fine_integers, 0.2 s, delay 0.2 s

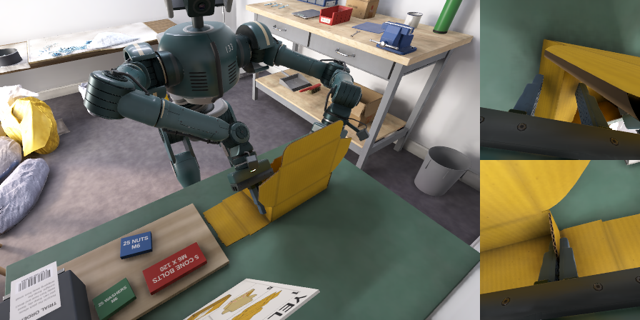R 559 -104 23, 68 -1 -73, -1 -100 0, 2. L 533 98 59, 11 -44 -89, -1 -90 44, 47. Base. Camera 890 -380 580, -63 39 -67, 54 84 -1
55941,-10353,2349,29160,-133,11555,222,53270,9797,5915,26825,260,1494,4709,0,0,0

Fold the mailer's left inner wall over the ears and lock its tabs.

55877,-10174,1930,29184,-23,11601,40,54109,9320,4627,29031,370,4769,4685,-8,2,0
